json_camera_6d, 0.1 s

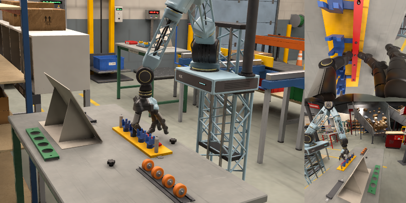R -31 144 1791, 0 96 28, 87 -14 48, 12, tips 0 -19 175, 30 95 176, 0 16 178, -30 95 176. Base. Camera 645, 3 -97 -26
{"arm": {"position": [-0.031, 0.144, 1.791], "rotation": [-0.497, -0.241, 0.833, 0.867, -0.141, 0.477], "gripper": 0.012, "thumb": [0.000, -0.019, 0.175], "index": [0.030, 0.095, 0.176], "middle": [0.000, 0.016, 0.178], "ring": [-0.030, 0.095, 0.176]}, "base": [0.000, 0.000, 0.000]}

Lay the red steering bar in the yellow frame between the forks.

{"arm": {"position": [-0.031, 0.148, 1.793], "rotation": [-0.497, -0.240, 0.834, 0.868, -0.140, 0.477], "gripper": 0.000, "thumb": [0.000, -0.001, 0.168], "index": [0.030, 0.095, 0.176], "middle": [0.000, -0.013, 0.164], "ring": [-0.030, 0.095, 0.176]}, "base": [0.000, 0.000, 0.000]}
